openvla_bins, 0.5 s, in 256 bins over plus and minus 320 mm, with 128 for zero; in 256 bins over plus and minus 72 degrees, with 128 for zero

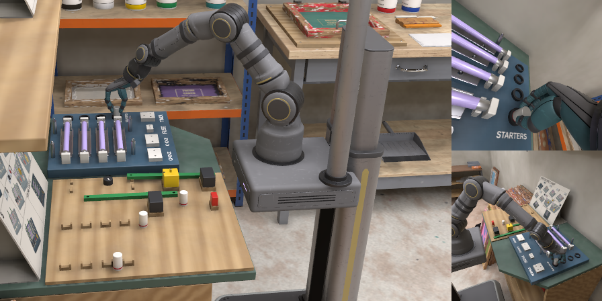R -340 -129 2177, -4 89 45, -95 -18 27, 13, tips 11 27 104, 18 51 105, 3 53 105. Base. Camera 969, 5 -89 -46

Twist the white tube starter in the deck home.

128 128 128 125 193 162 1 129 127 128 128 129 128 128 127 128 128 128 128
